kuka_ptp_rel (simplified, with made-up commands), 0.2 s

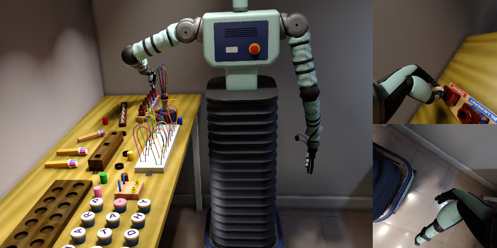R joints -11 13 0 45 34 -51 17, 56 -335 554, -67 24 -70, 64 -27 -72, 81, tips 13 -10 103, 18 89 104, 3 90 105. L joints 0 70 -15 84 101 -40 -19, 414 506 914, 7 -2 -100, -96 28 -7, 1, tips 13 -29 104, 13 -49 105, 6 -38 52. Torso joints 369. Base. Camera -1852 30 1588, 92 12 -37, 10 -99 -6

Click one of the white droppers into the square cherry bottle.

R: PTP_REL {A1 0.12, A2 0.02, A3 -0.01, A4 -0.28, A5 0.07, A6 0.17, A7 -0.16}
L: PTP_REL {A1 -0.36, A2 1.00, A3 0.35, A4 1.02, A5 0.11, A6 -0.17, A7 1.04}
L: GRIP(0.0)
